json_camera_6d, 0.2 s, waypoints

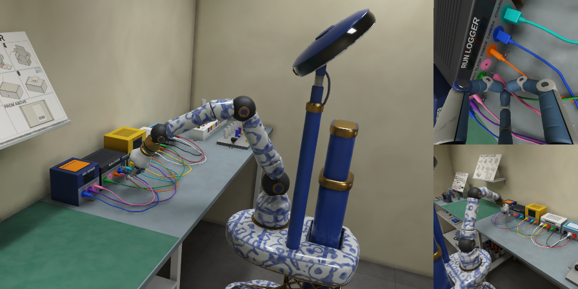R -365 125 1701, -60 66 44, 70 70 -10, 6, tips 0 -12 131, 9 4 133, -9 4 133. Base. Camera 1573, 8 -94 -33
{"arm": {"position": [-0.365, 0.125, 1.701], "rotation": [0.378, -0.253, 0.891, 0.703, 0.704, -0.098], "gripper": 0.006, "thumb": [0.000, -0.012, 0.131], "index": [0.009, 0.004, 0.133], "middle": [-0.009, 0.004, 0.133]}, "base": [0.000, 0.000, 0.000]}

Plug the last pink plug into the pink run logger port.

{"arm": {"position": [-0.385, 0.137, 1.708], "rotation": [0.331, -0.276, 0.902, 0.703, 0.710, -0.041], "gripper": 0.000, "thumb": [0.000, -0.012, 0.131], "index": [0.005, 0.003, 0.130], "middle": [-0.006, 0.003, 0.130]}, "base": [0.000, 0.000, 0.000]}
